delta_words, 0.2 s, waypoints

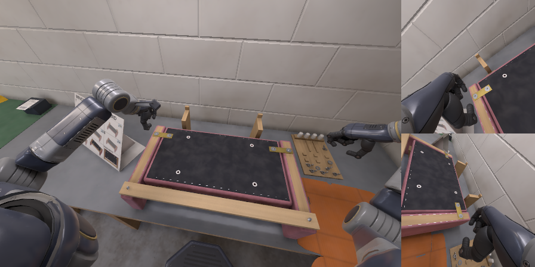R 494 437 310, 0 100 0, -65 0 76, 18, tips 17 24 106, 17 70 108, 7 43 74, -10 40 66, -21 39 59. L -202 436 448, 0 100 0, -15 0 -99, 19, tips 17 -23 106, 17 -70 107, 7 -44 74, -10 -40 66, -22 -39 60. Base. Camera 739, 0 75 67, 100 0 0

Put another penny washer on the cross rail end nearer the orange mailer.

R left 3 up 1 open 1t500499500i500500500m500500500r500500500l501500500 L left 3 down 1 tipaway 0 open 1t500500500i500500500m500500500r500500500l500500500 B505471512
